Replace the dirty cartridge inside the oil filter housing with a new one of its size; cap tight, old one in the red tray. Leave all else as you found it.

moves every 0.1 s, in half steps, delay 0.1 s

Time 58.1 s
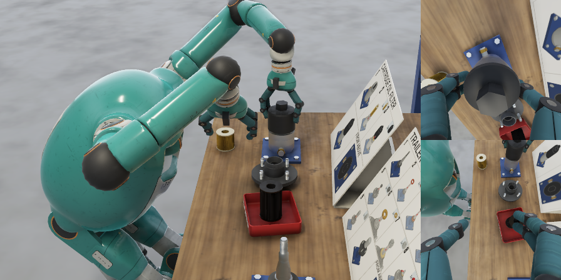C528 R502655556505584555600501491079t500451646i512547647m488547647e441638489 L543687645500600500576500436076t500549645i512456647m488456646e516625715

L495500497500618500500e507514505
L495500497500618500500
L495500497500616500500
L493500497500616500500e507512503
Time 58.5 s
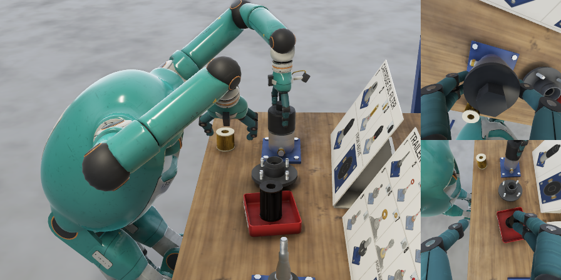C528 R502655555505583555600501491079t500451646i512547647m488547647e441638489 L543687645500600500499500400076t500549645i512455647m488455646e517628715

L494500499500618500500
L494500499500618500500t500480498i500516498m500517498
L494500501500616500500e507514503
L494500501500616500500i500517498m500518498
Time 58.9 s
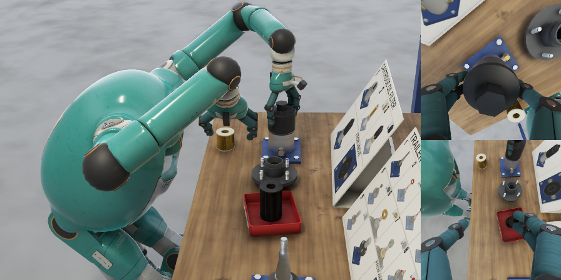C528 R502655555505583555600501491079t500451646i512547647m488547647e441638489 L543687644501600500422500438076t500548645i512455647m488455646e518630716

L496500501502616500500t500480498
L497500503502618500500m500519498e506512501
L497500503502618500500
L497500503500616500500
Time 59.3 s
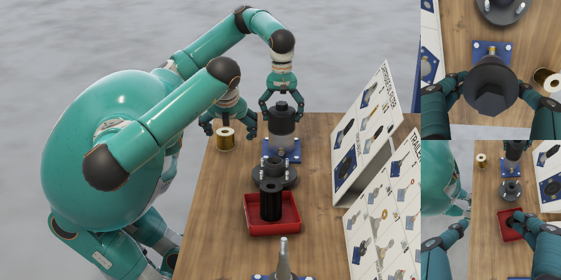C528 R502655555505583555600501491079t500451646i512547647m488547647e441638489 L543687644500600500400500510076t500548645i512455647m488455646e520632716

L498500502500612500500t500485499i500514499m500514499e506512501
L498498502502596500500t500495500i500505500m500505500
L498498502502568500500t500501500i500499500m500499500
L498500502500512500500t500502500i500498500m500498500
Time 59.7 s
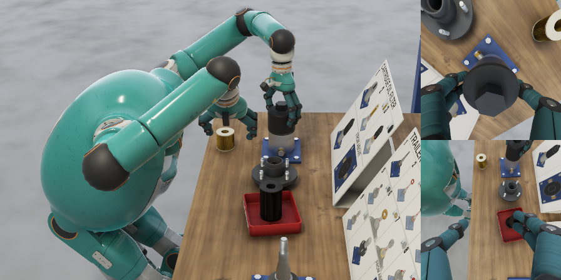C528 R502655555505583555600501491079t500451646i512547647m488547647e441638489 L542687644500600500444500583077t500548645i512454647m488454647e521635716

L500500502500458500500t500503500i500497500m500497500
L500500500500418500500t500504500i500496500m500497500e498496500
L500500500500396500500t500505500i500495500m500495500
L500500500500388500500t500503500m500496500
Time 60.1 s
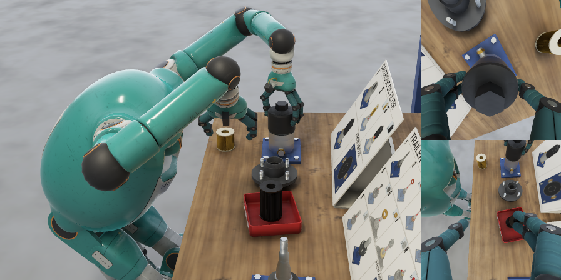C528 R502655555505583555600501491079t500451646i512547647m488547647e441638489 L542687644500600500417500556085t500552645i512450647m488450647e521634716

L498500498498386500500i500498500e496492499
L498500500498386500500
L500500500500386500500
L500498500500386500500e495490497
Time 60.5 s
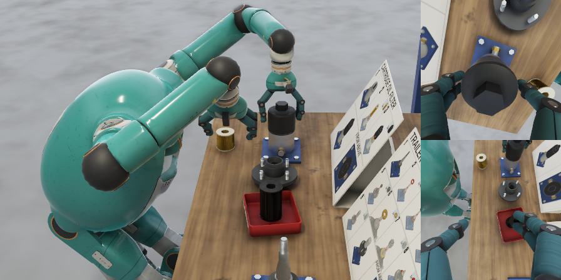C528 R502655555505583555600501491079t500451646i512547647m488547647e441638489 L542687644500600500403500474090t500554645i512447647m488447647e520632716

L500500500500386500500
L500500500500384500500
L500500500500386500500e496492499
L500500500500386500500
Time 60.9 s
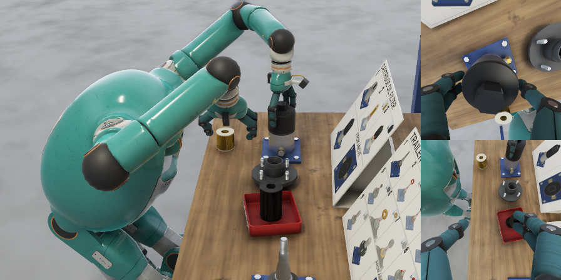C528 R502655555505583555600501491079t500451646i512547647m488547647e441638489 L542687644500600500448500414090t500554645i512447647m488447647e518629715

L500500500500386500500
L500500500500386500500e493488497
L500500500500386500500
L500500500500386500500
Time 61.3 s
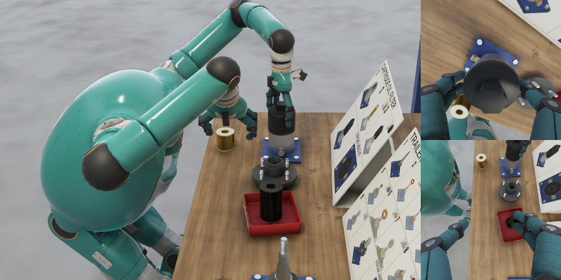C528 R502655555505583555600501491079t500451646i512547647m488547647e441638489 L542687644500600500542500409090t500554645i512447647m488447647e517627715

L500500500498386500500e494490499
L500500500498386500500
L500500500500386500500
L500500500500386500500e492488493
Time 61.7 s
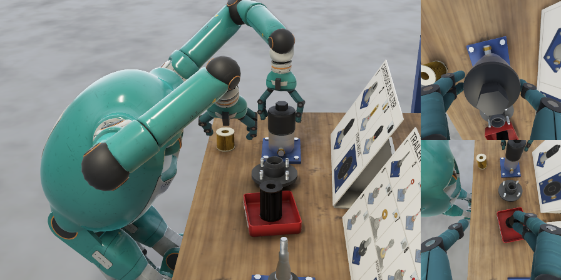C528 R502655556505583555600501491079t500451646i512547647m488547647e441638489 L542687644500600500596500473090t500554645i512447647m488447647e515624714

L500500500500386500500
L500500500500386502500
L500500500500386500500e492486493
L500500500500386500500
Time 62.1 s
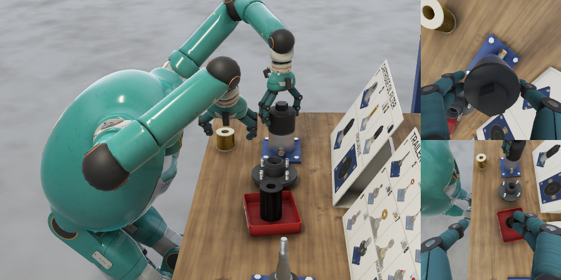C528 R502655555505583555600501491079t500451646i512547647m488547647e441638489 L542687644500600500583500556090t500554645i512447647m488447647e513621713

L500500500500390500500
L500500500500404500500e490488494
L500500500500424500500t500494500i500504500m500504500
L500500500498448500500i500510500m500505500
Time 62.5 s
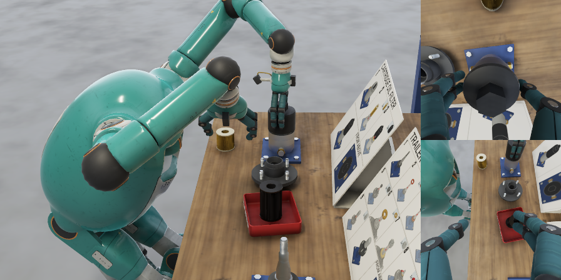C528 R502655555505583555600501491079t500451646i512547647m488547647e441638489 L542687644500600500521500598090t500554645i512447647m488447647e511617711

L500498500498470500500i500505500m500505500
L500500500500486500500t500502500i500505500m500505500
Lt500503500i500500499m500505500
Lt500502500i500501500m500501500
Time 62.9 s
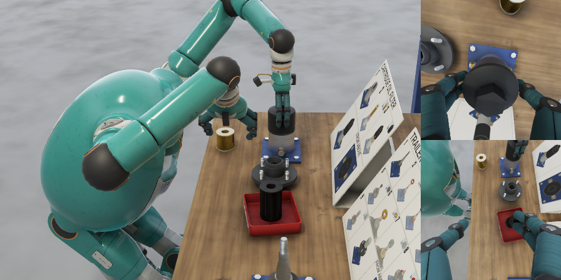C528 R502655555505583555600501491079t500451646i512547647m488547647e441638489 L542687644500600500501500600080t500550645i512453647m488452647e510616711

Lt500488500i500509500m500509500
Lt500475498i500518499m500518499
Lt500467495i500525497m500525497
L500500500500504500500t500470495
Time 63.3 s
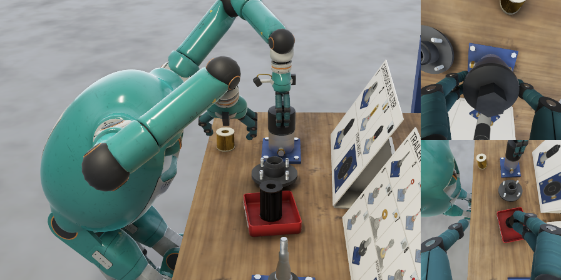C528 R502655555505583555600501491079t500451646i512547647m488547647e441638489 L542687644500600500501500600077t500549646i512455647m488454647e510616711

L500500500500528500500t500470495i500525497m500525497
L500500500500556500500t500472496i500523497m500523497
L500500500500586500500t500475497i500521498m500521498e513516505
L500500500502606500500t500477497i500520498m500520498
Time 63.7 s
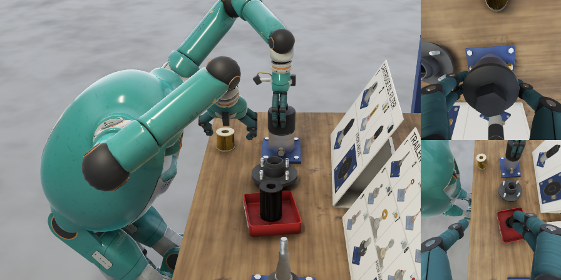C528 R502655555505583555600501491079t500451646i512547647m488547647e441638489 L542687644500600500530500595076t500548645i512456647m488455647e511617711

L500500500502614500500t500478498i500519498m500519498
L500500498500616500500t500479498i500518498m500518498e513520505
L500500498500616500500t500479498i500517498
L500500498500616500500t500479498m500516498
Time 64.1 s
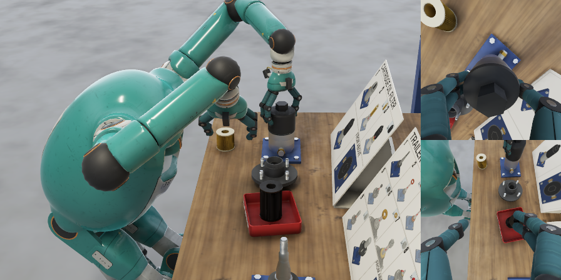C528 R502655555505583555600501491079t500451646i512547647m488547647e441638489 L542687645500600500592500539076t500549645i512456647m488455646e513621713

L500500498500618500500t500480499i500516499m500516499e511516504
L498500498500618500500i500515499m500515499
L498500498500616500500t500481499
L497500497500616500500e509514504
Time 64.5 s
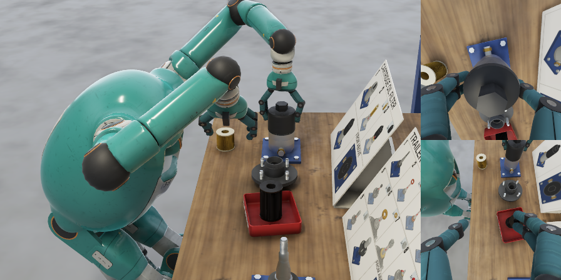C528 R502655556505583555600501491079t500451646i512547647m488547647e441638489 L543687645500600500593501464076t500549646i512456647m488455646e515624714

L497500497500616500500
L497500497498616500500
L495500497500618500500e507514505
L496500499500618500500
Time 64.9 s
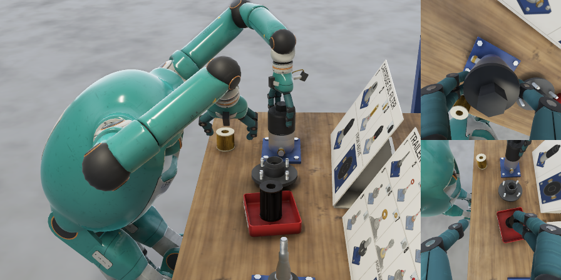C528 R502655556505583555600501491079t500451646i512547647m488547647e441638489 L543688645500600500521500402076t500549646i512456647m488455647e517627715

L496500499500618500500
L494500499500616500500e507512503
L494500499500616502500
L494500501500616502500t500480498i500516498
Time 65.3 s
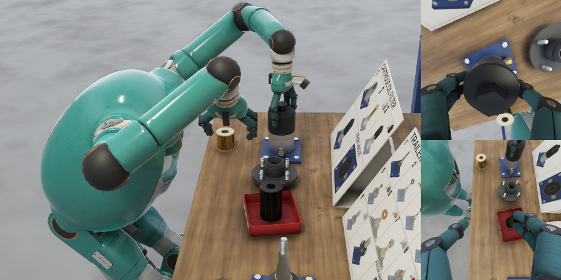C528 R502655555505583555600501491079t500451646i512547647m488547647e441638489 L543688644501600500438501422076t500549646i512456647m488455647e519630715

L494500501500618502500e505512503
L494500501500618500500t500479498i500517498m500517498
L497500503500616500500
L497500503500616502500e507514503
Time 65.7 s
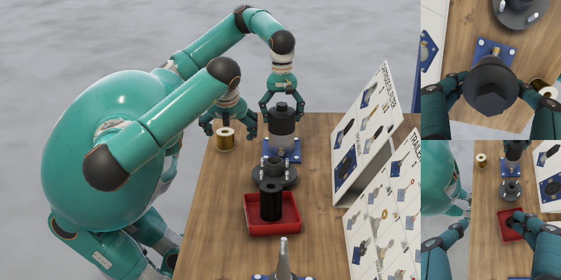C528 R502655555505583555600501491079t500451646i512547647m488547647e441638489 L543688644501600500400501499076t500548645i512455647m488455647e520632716

L498500502500616502500
L498500502500612500500t500485499i500513499m500513499
L498500502500596500500t500495500i500504500m500504500
L498500502502568500500t500501500i500499500m500499500e505510503
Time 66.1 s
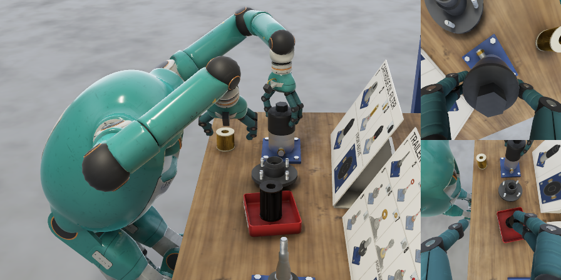C528 R502655555505583555600501491079t500451646i512547647m488547647e441638489 L542688644500600500433500574076t500548645i512455647m488454646e521634716

L500500502502512500500t500502500i500498500m500498500
L500500502500458502500t500503500i500497500m500497500
L500500500500418502500t500504500i500496500m500496500
L500500500500396500500t500505500i500494500m500495500e496492499
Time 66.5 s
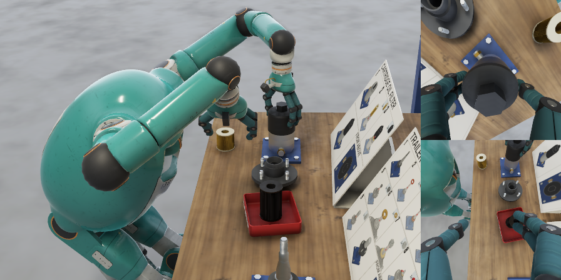C528 R502655555505583555600501491079t500451646i512547647m488547647e441638489 L542688644500600500437500577081t500550645i512452647m488451646e521635716

L500500500500388498500t500503500i500494500
L500500500500386500500i500497500m500498500
L500498500500384500500e496492501
L500500500500386500500
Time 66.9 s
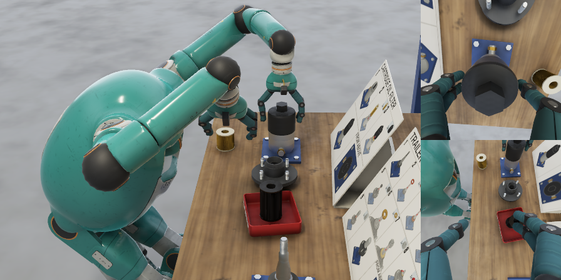C528 R502655555505583555600501491079t500451646i512547647m488547647e441638489 L542688644500600500400500495090t500554646i512446647m488447647e520632716

L500500500500386500500
L500500500500386500500e496492499
L500500500500386500500
L500500500500386500500
